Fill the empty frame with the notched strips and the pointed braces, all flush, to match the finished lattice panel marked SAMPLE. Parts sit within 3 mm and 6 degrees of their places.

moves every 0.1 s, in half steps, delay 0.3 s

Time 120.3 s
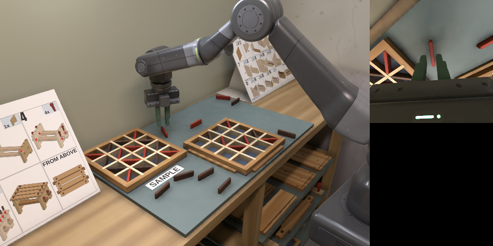C527 R478630504500600500595500531018e541531449

R505514497501496502500
R505528497500492500500
R503534498
R503530501
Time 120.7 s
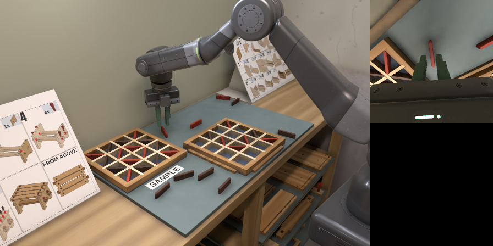C527 R479630504500600500595500532018e542530449

R503518501
R502508499
R503502498
hold
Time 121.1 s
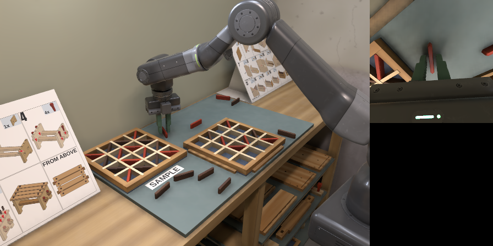C527 R479637504500600500594500535018e540533450

hold
R502498499500500500482
hold
hold
hold
